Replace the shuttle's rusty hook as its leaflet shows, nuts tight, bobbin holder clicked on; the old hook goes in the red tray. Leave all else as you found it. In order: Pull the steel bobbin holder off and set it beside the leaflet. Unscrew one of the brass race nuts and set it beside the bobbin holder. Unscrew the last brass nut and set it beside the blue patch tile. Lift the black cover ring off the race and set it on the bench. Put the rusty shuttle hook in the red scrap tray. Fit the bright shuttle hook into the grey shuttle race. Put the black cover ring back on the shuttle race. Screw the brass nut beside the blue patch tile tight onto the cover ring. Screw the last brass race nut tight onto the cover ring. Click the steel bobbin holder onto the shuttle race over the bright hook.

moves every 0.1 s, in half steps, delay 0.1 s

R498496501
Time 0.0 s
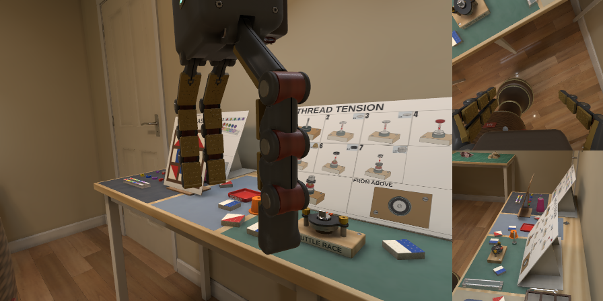C507 R499516300501600500535500406132e428370307

B503504500
B510513500
B519525500
B528536501
B534543501
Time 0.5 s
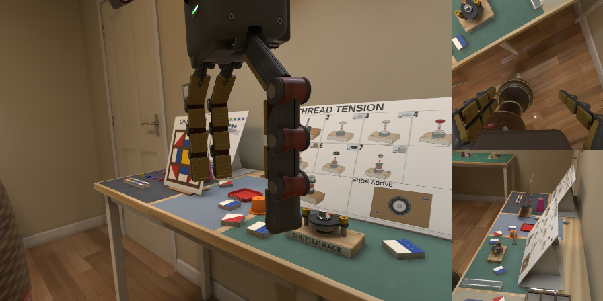C507 R502516308501600501535500406132e430370313

B536546501
B534544500
B530538500
B523529500
B513517501
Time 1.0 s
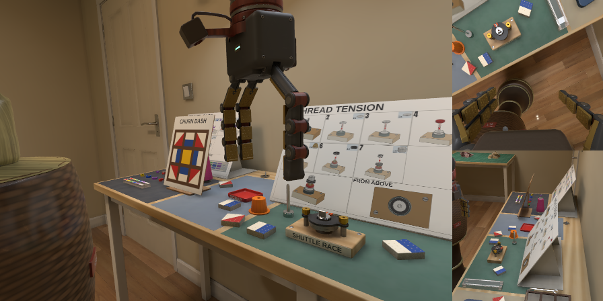C507 R510516336501600500535499406132e438370340

hold
hold
R498498494
hold
hold
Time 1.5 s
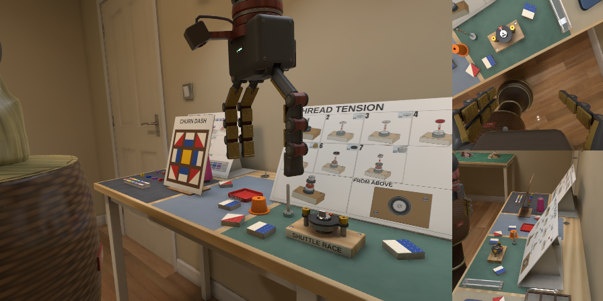C507 R511516338501600500535500406132e440370345

hold
hold
hold
R514506516500518500460
R535516535500536500460
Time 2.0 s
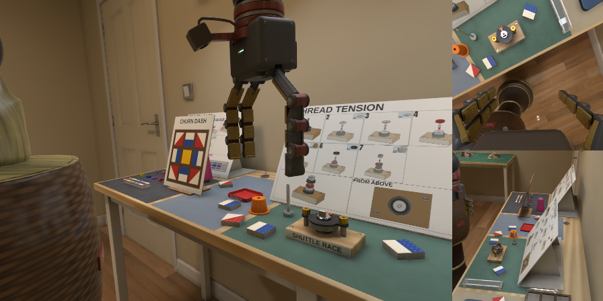C507 R511516339501600500534500406132e440370345

R556524555498554501460
R568528566500564500500
R570532571500570500460
R567534568499572498460
R567536568501574497460
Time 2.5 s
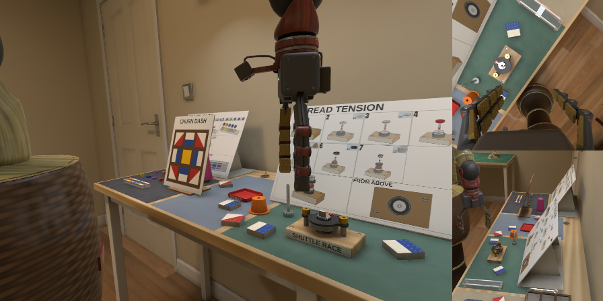C507 R528524355499600499480499402106e455378351

R566536564501572497460
R554536554501564497460
R538532538501550497460
R516520518501528497460
R503508503501510497460
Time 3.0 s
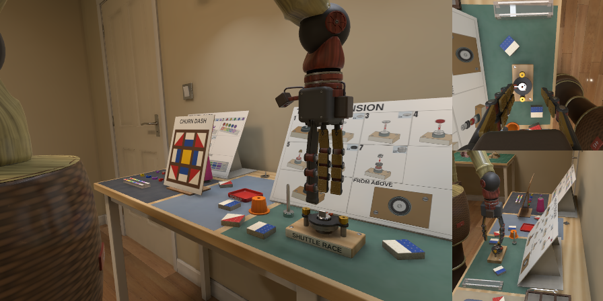C507 R542534369499600500431499428060e469389359

R497500499501500497467
hold
hold
R498498501500500500500
hold
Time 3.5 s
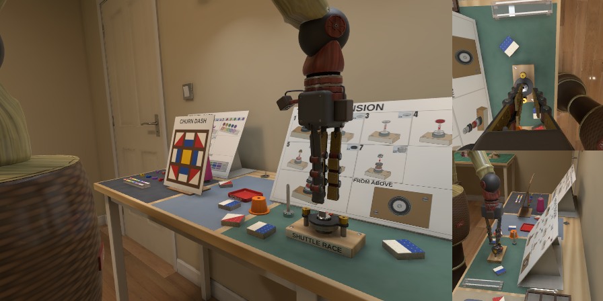C507 R542535369500600500430500429023e470390359

hold
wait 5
R497494499
hold
hold
hold
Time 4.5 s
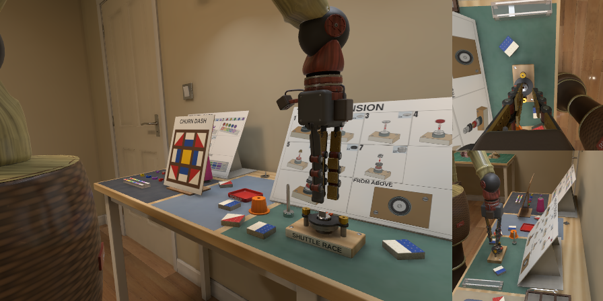C507 R542535369500600500430500429023e470390359

R499500504
R503504508
R502516506
R499530503
R496534499
R497530499500500500478
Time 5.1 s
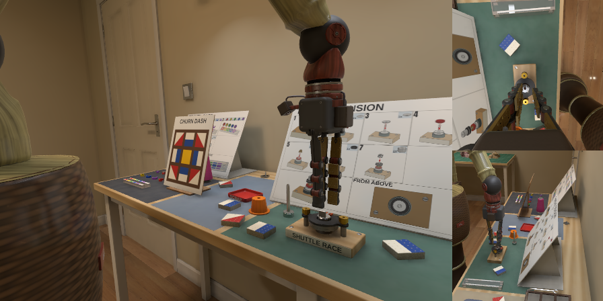C507 R543539370500600500430500429023e472393360

R497518499
hold
hold
hold
hold
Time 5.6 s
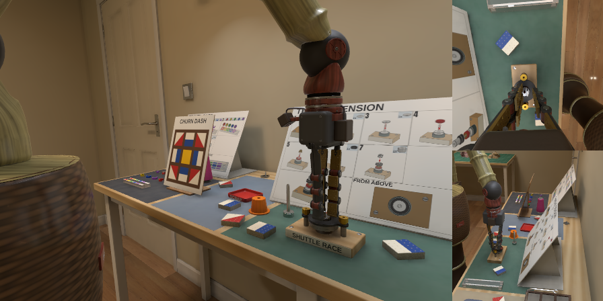C507 R543544370500600500430500429021e474395360

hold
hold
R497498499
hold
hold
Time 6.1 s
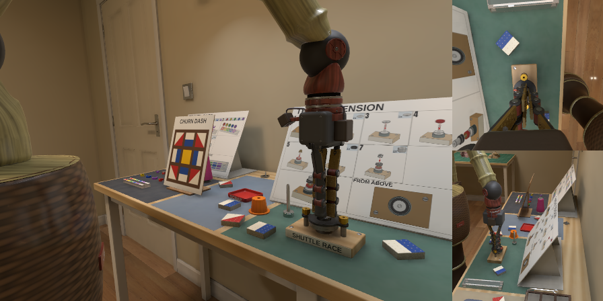C507 R543544370500600500430500429002e474395360

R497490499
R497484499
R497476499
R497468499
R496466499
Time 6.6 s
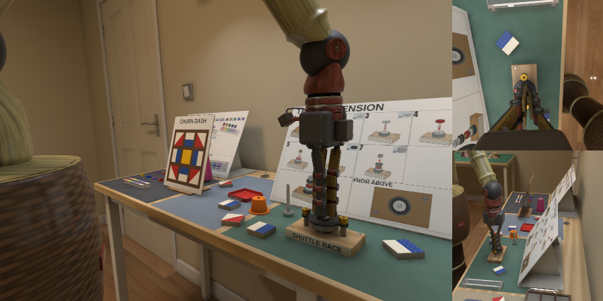C507 R543543370500600500430500429002e473394360

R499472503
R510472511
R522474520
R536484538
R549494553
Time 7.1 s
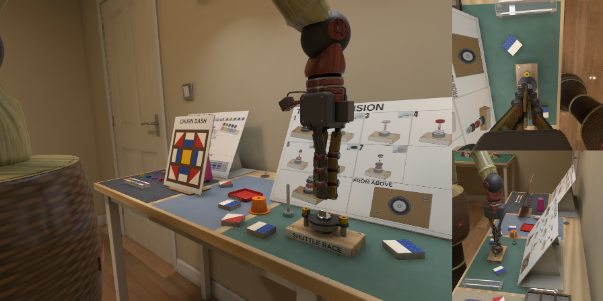C507 R545535372500600500430500429000e471391361

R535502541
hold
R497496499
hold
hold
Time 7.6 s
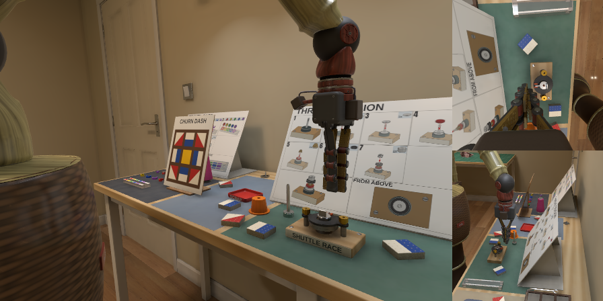C507 R552535380499600500430499429000e475395364

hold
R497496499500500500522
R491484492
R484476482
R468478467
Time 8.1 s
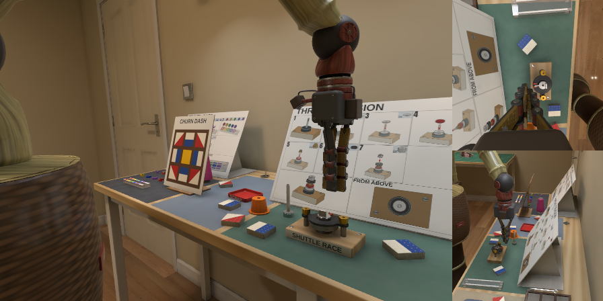C507 R551534379499600500430499429000e474394364

R455492454
R461508460
R477518474
R490518489
R495510497500500500500
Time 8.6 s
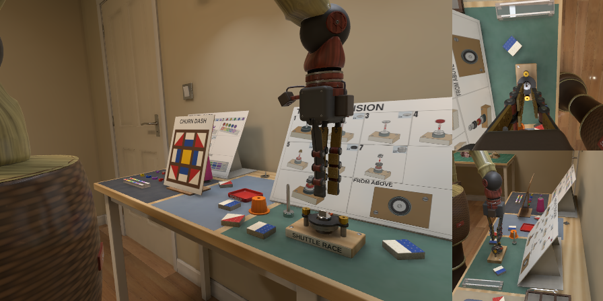C507 R543534370500600500430500429021e470390360

hold
hold
hold
hold
R500498500
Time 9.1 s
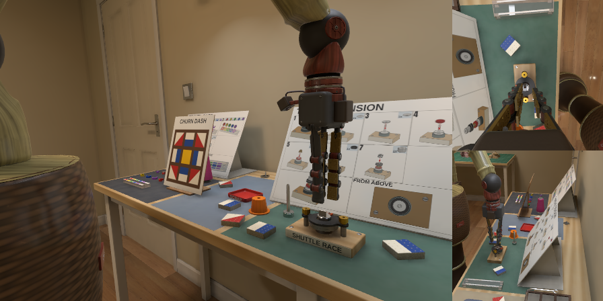C507 R543536370500600500430500429022e470391359

hold
hold
hold
R497512499
R496530499
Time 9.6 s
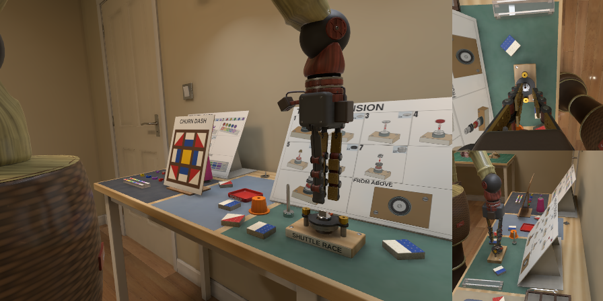C507 R543536370500600500430500429022e471391359

R496538499
R498532501500500500478
R497518499
R497504499
hold
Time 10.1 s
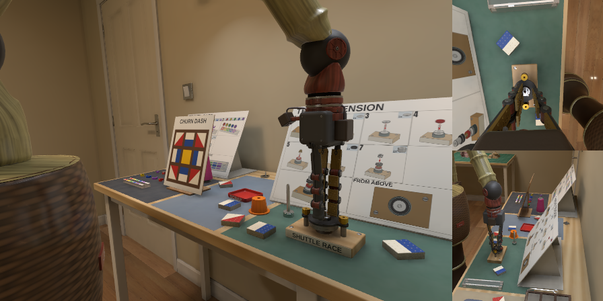C507 R543544370500600500430500429021e474395360

hold
hold
hold
hold
hold
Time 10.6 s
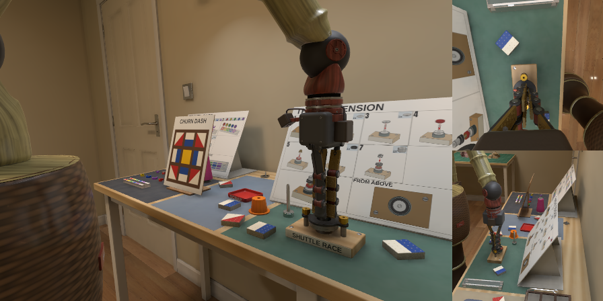C507 R543544370500600500430500429002e475396360

R498490501
R498484501
R497478499
R497478499
R497474499
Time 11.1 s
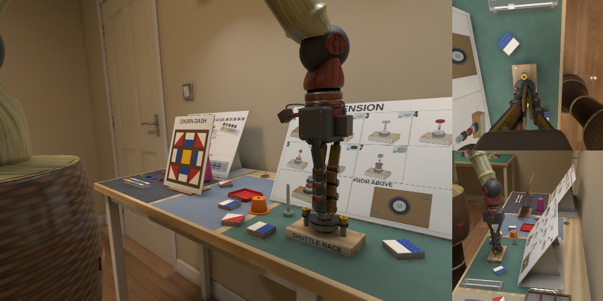C507 R543541370500600500430500429002e473394360

R499472503
R508470510
R518474521
R536484538
R552494554
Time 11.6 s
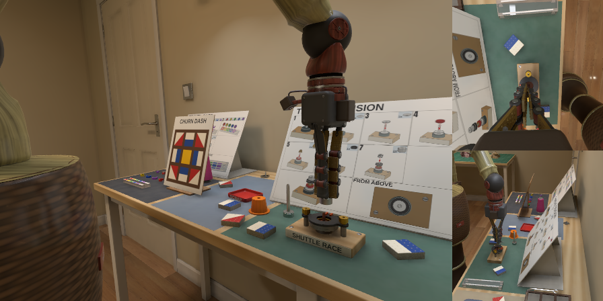C507 R545535373500600500430500429002e472392361

R553512558
R547530552
R531548536
R517558520
R504558507
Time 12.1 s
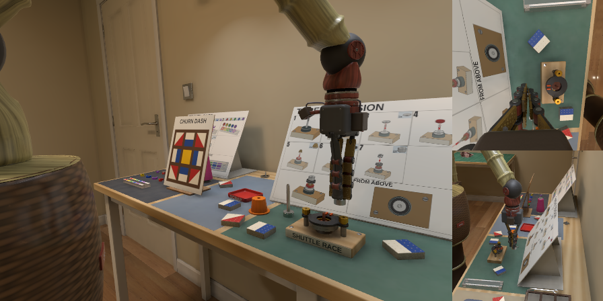C507 R558543386499600500430499429002e481402368

R498546501
R497530499
R497514499
R499506498
R497504499499500498516
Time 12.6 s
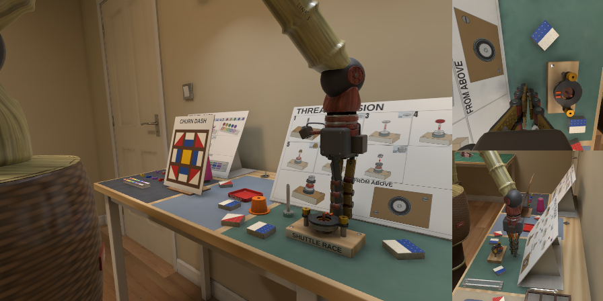C507 R558552387500600500430500429002e485409369

hold
R497498499500500500500
hold
hold
hold
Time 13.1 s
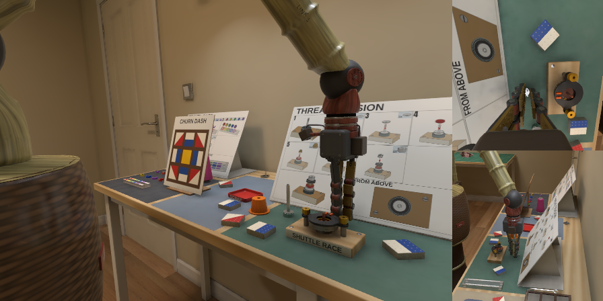C507 R558553386500600500430500429014e485410369

hold
hold
hold
hold
R497482499
R497462499500506500500
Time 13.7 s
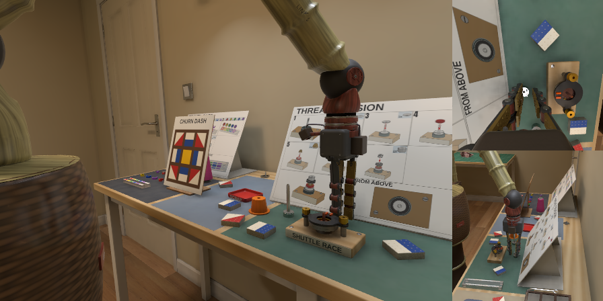C507 R558553386500600500430500429022e485409369

R499448496500536500500
R495448491500570500500
R492454482500590500500
R491460473500594500500
R487470467498596501500
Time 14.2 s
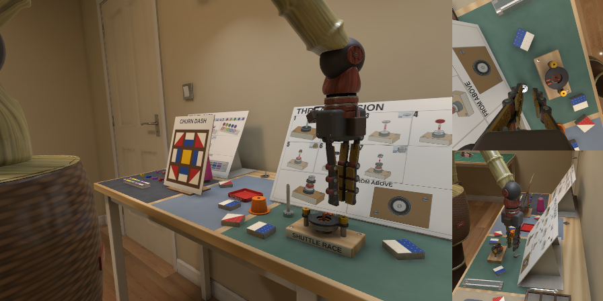C507 R557542385500600500406500465022e481402367

R484476459498596501500
R482482453500596500500
R480486448500596500500
R480492448498596501500
R482498451498594501500
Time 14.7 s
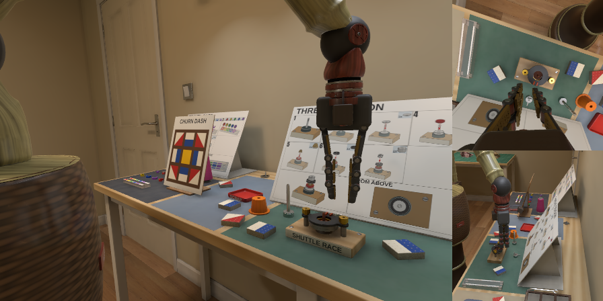C507 R554537374500600501413500550022e477397361

R485506463498588501500
R489512472498578501500
R493512485497548499500
R497508497499518498500
hold
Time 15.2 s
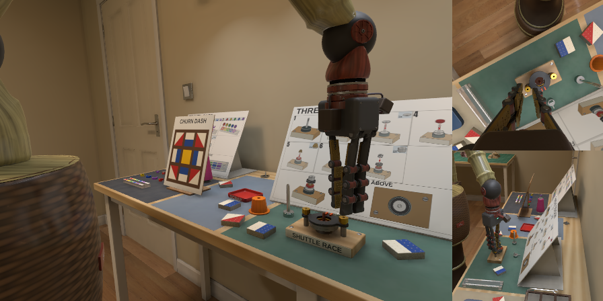C507 R551539364500600500467500594022e476396357

R496496501500500500500
hold
hold
hold
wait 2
R497508499
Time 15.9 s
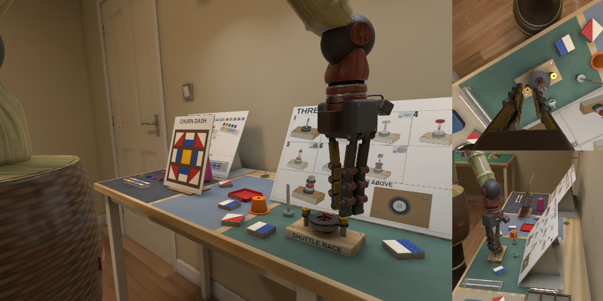C507 R551540365500600500468500595022e476396357

R497518499
R497522499
R498518501500500500478
R496510501
R498502501
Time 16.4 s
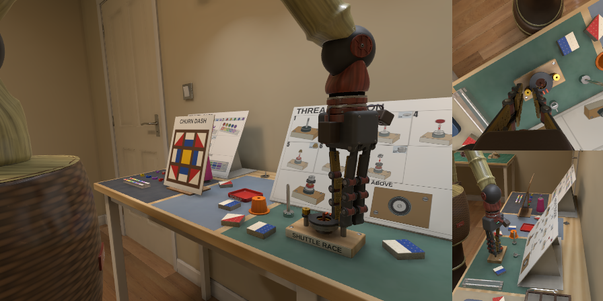C507 R551545365500600500468500595022e478399357

hold
R497498499
hold
hold
hold
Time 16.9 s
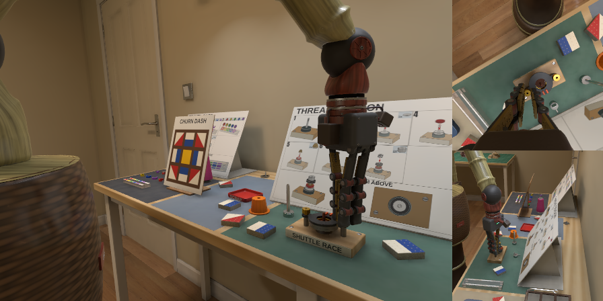C507 R551545365500600500468500595014e479399357

hold
R497496499500450500500
R497496499500402500500
R499496498500380500500
R499496498502378499500
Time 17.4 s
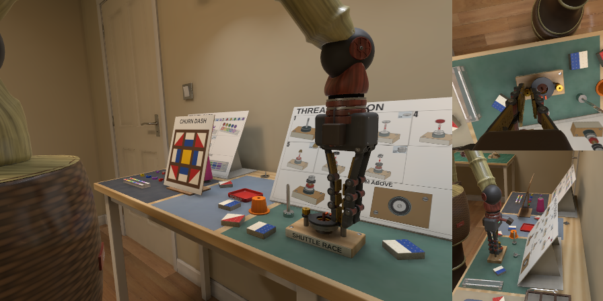C507 R550545365500600500430500572013e479399357

R499496498502378499500
R499496498502378499500
R499496498500378500500
R500496500500378500500
R500496500502378499500
